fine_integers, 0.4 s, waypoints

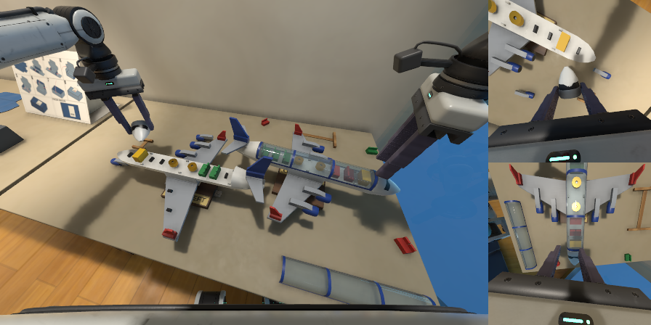R 383 -312 200, 0 0 -100, 87 -50 0, 45. L 587 341 147, 1 0 -100, -32 95 0, 55. Base. Head 0 49. Camera 148 0 473, 66 0 -75, 0 -100 0
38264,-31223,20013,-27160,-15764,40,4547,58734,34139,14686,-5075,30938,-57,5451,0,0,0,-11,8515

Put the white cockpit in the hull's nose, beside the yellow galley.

38266,-31215,20044,-27165,-15769,32,4547,56047,34086,16286,4469,31100,-56,4843,18,-5,-4,-24,8506
